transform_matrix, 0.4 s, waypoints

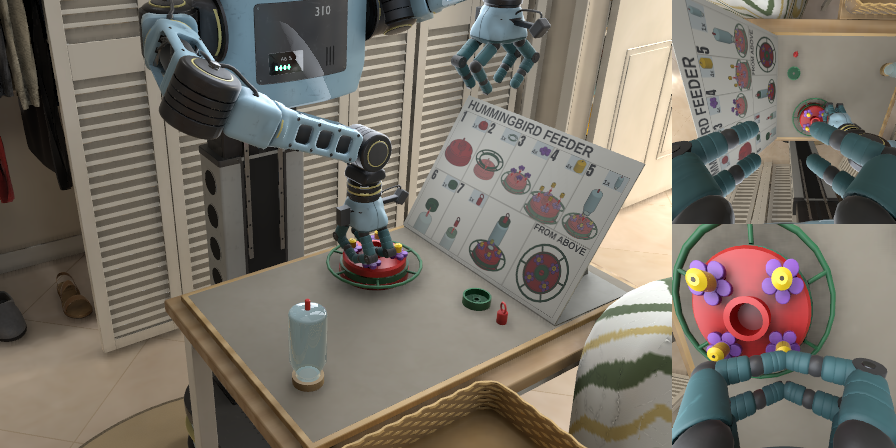R 350 -20 62, 1 2 -100, 100 -1 1, 0, tips 19 -3 104, 19 7 104, -19 5 108, -19 -5 109. L 444 156 379, 0 0 -100, 0 -100 0, 45, tips 19 31 115, 19 -31 115, -19 -31 115, -19 31 115. Base. Camera 1225 -672 711, -73 50 -46, 55 83 1
right matrix: 0.011 1.000 0.008 0.350 1.000 -0.012 0.017 -0.020 0.017 0.008 -1.000 0.062; gripper: 0.000; thumb: 0.019 -0.003 0.104; index: 0.019 0.007 0.104; middle: -0.019 0.005 0.108; ring: -0.019 -0.005 0.109
left matrix: 1.000 0.000 0.000 0.444 0.000 -1.000 0.000 0.156 0.000 0.000 -1.000 0.379; gripper: 0.045; thumb: 0.019 0.031 0.115; index: 0.019 -0.031 0.115; middle: -0.019 -0.031 0.115; ring: -0.019 0.031 0.115
base: 0.000 0.000 0.000

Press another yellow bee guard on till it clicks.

right matrix: 0.012 1.000 0.001 0.350 1.000 -0.012 -0.002 -0.020 -0.002 0.001 -1.000 0.065; thumb: 0.019 0.003 0.103; index: 0.019 -0.006 0.099; middle: -0.019 -0.008 0.097; ring: -0.019 0.008 0.097
left matrix: 1.000 0.000 -0.001 0.446 0.000 -1.000 0.000 0.156 -0.001 0.000 -1.000 0.378; gripper: 0.046; thumb: 0.018 0.031 0.115
